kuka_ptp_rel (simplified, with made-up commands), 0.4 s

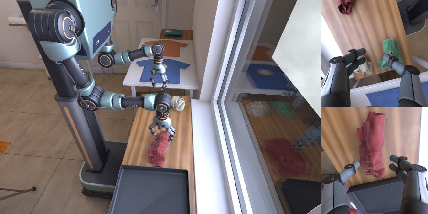R joints -1 -10 97 -7 -96 11, 414 -164 108, 0 5 -100, 98 -20 -1, 69, tips 0 -44 145, 12 43 147, -12 43 147. L joints -11 -5 120 9 -107 -23, 359 170 180, 4 -24 -97, -91 40 -14, 40, tips 0 29 145, 12 -28 146, -12 -28 147. Torso joints 826. Base. Camera 463 -776 846, -7 75 -66, 99 10 1

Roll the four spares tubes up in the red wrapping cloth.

R: PTP_REL {A1 0.25, A2 -0.63, A3 -0.35, A4 -0.87, A5 0.02, A6 -0.04}
R: GRIP(69.8)
L: PTP_REL {A1 0.26, A2 1.32, A3 -0.41, A4 1.57, A5 0.16, A6 0.78}
L: GRIP(40.3)
SET_base({forward -2.4, left 15.3, turn_left 1.37})
